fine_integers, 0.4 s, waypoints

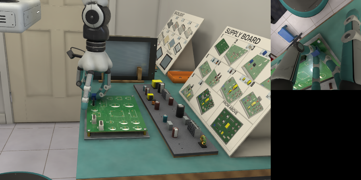R 384 -110 38, -1 0 -100, 100 0 -1, 11, tips 0 -15 145, 100 -33 140, 6 11 146, -7 11 145, -96 -31 142. Base. Camera 366 -926 376, 17 92 -36, 99 -16 7
38355,-10976,3774,-22162,-22097,98,1113,0,-1485,14485,9985,-3270,14002,617,1113,14551,-677,1122,14474,-9597,-3135,14242,0,0,0

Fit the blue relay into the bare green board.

38356,-10976,3878,-22172,-22097,95,1575,0,-1700,14457,10050,-3264,13940,745,1243,14522,-811,1256,14450,-9582,-3127,14252,-6,0,0
